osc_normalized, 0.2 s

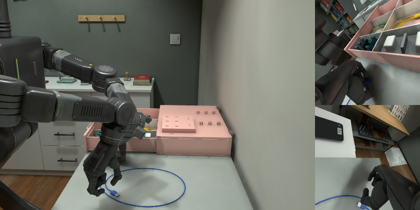R 425 -306 865, 14 16 -98, -65 -73 -21, 12, tips 18 28 107, 18 66 108, 7 43 74, -10 41 66, -21 39 60. L 393 -40 803, -1 2 -100, 80 -60 -2, 7, tips 18 -31 106, 18 -63 108, 6 -43 74, -10 -41 66, -22 -39 60. Base. Camera 594 -952 1324, -4 95 -31, 100 5 0

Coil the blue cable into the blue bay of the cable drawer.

[0.000, 0.000, 0.000, 0.000, 0.000, 0.000, 0.76, 0.000, 0.000, 0.000, 0.000, 0.000, 0.000, 0.000, 0.000, 0.000, 0.000, 0.000, 0.000, 0.000, 0.000, 0.000, 0.000, 0.001, -0.041, 0.000, 0.000, 0.000, 0.84, 0.000, 0.000, 0.000, 0.000, 0.000, 0.000, 0.000, 0.000, 0.000, 0.000, 0.000, 0.000, 0.000, 0.000, 0.000, 0.000, 0.000, 0.000]
